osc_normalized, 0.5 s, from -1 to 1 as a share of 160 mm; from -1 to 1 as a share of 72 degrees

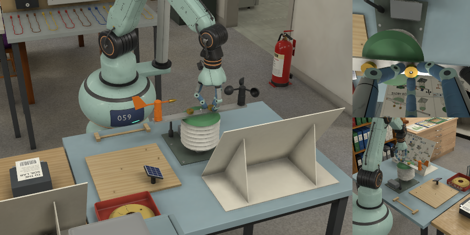R 412 210 189, 1 1 -100, 44 90 1, 25, tips 0 -21 147, 19 10 147, -17 10 146. Base. Camera 1753 -447 979, -81 32 -49, 37 93 0

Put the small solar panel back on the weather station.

[0.233, -0.248, 0.209, -0.100, -0.015, -0.263, -0.17, 0.000, -0.161, 0.000, 0.135, 0.080, 0.000, -0.140, 0.085, -0.001, 0.000, 0.000, 0.000]
